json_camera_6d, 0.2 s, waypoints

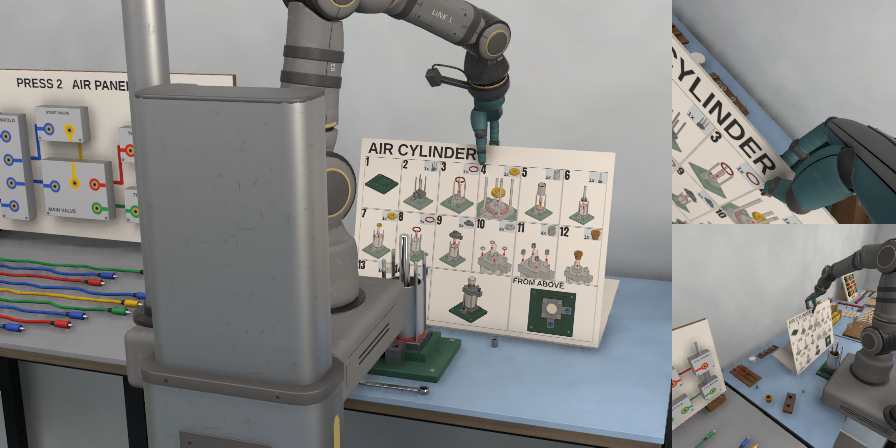R 238 -106 1588, -4 99 12, 36 -10 93, 0, tips 13 32 103, 18 42 104, 3 41 105. Base. Camera 1414, -2 -96 -27
{"arm": {"position": [0.238, -0.106, 1.588], "rotation": [-0.933, -0.079, 0.352, 0.358, -0.097, 0.929], "gripper": 0.000, "thumb": [0.013, 0.032, 0.103], "index": [0.018, 0.042, 0.104], "middle": [0.003, 0.041, 0.105]}, "base": [0.000, 0.000, 0.000]}

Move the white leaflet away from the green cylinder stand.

{"arm": {"position": [0.245, -0.139, 1.572], "rotation": [-0.903, -0.095, 0.420, 0.428, -0.087, 0.900], "gripper": 0.000, "thumb": [0.018, 0.066, 0.083], "index": [0.015, 0.021, 0.091], "middle": [0.005, 0.027, 0.096]}, "base": [0.000, 0.000, 0.000]}
